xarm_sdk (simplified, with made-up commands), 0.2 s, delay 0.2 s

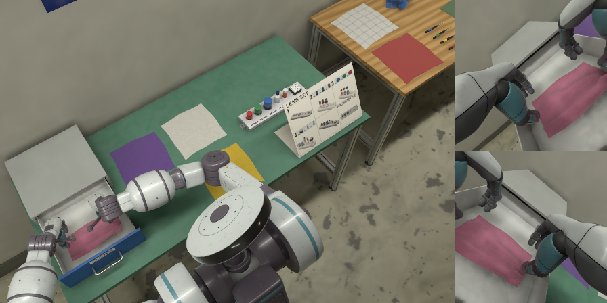R 679 273 110, 0 0 -100, 99 11 0, 46, tips 21 25 153, 30 91 154, 6 91 155. L 686 458 109, 0 0 -100, -98 20 0, 46, tips 21 -24 153, 30 -91 155, 6 -91 155. Base. Camera -260 201 1742, 46 -27 -85, -57 -82 -5
right.set_servo_cartesian([678.9, 273.3, 109.7, 179.9, 0.2, 96.2])
right.set_gripper_position(332)
right.move_thumb(21.4, 24.5, 153.2)
right.move_index(30.0, 91.2, 154.4)
right.move_middle(5.9, 91.5, 154.6)
left.set_servo_cartesian([685.8, 458.0, 109.0, 179.9, 0.0, -101.8])
left.set_gripper_position(332)
left.move_thumb(21.4, -24.2, 153.0)
left.move_index(29.7, -91.2, 154.9)
left.move_middle(5.6, -91.0, 154.5)
base.move(0.0, 0.0, 0.0)

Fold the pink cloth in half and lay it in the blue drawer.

right.set_servo_cartesian([679.3, 270.6, 61.3, 180.1, 0.3, 96.2])
right.set_gripper_position(335)
right.move_thumb(21.7, 24.6, 153.2)
right.move_index(30.2, 90.9, 154.7)
right.move_middle(5.9, 92.0, 154.0)
left.set_servo_cartesian([690.0, 458.1, 60.8, 180.1, 0.7, -102.3])
left.set_gripper_position(330)
left.move_thumb(21.5, -24.3, 153.0)
left.move_index(29.7, -92.0, 154.3)
left.move_middle(5.6, -91.2, 154.6)
base.move(0.0, -0.2, 0.0)
